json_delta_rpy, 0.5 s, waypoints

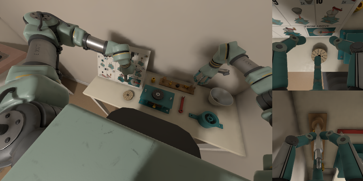R 624 -238 127, 0 0 -100, -86 51 0, 9, tips 0 -11 146, 12 7 146, -12 7 146. L 471 220 158, 32 0 -95, 47 -87 15, 59, tips 0 38 147, 32 -19 147, -33 -19 147. Base. Camera 92 26 639, 49 20 -85, 37 -93 0

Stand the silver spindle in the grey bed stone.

{"right": {"position": {"x": 0.0, "y": 0.0, "z": 25.0}, "grip": 0.21, "thumb": {"thumb_x": 0.0, "thumb_y": 28.0, "thumb_z": -20.0}, "index": {"index_x": -34.3, "index_y": -20.6, "index_z": -32.3}, "middle": {"middle_x": 34.0, "middle_y": -20.0, "middle_z": -31.0}}, "left": {"position": {"x": 0.5, "y": 0.6, "z": 0.4}, "rotation": {"roll": 0.2, "pitch": 0.1, "yaw": 0.0}, "thumb": {"thumb_x": 0.0, "thumb_y": 0.3, "thumb_z": 0.0}, "index": {"index_x": 0.3, "index_y": -0.3, "index_z": 0.1}, "middle": {"middle_x": -0.7, "middle_y": -0.1, "middle_z": 0.2}}, "base": {"forward": 0.8, "left": 0.1, "turn_left": 0.0}}
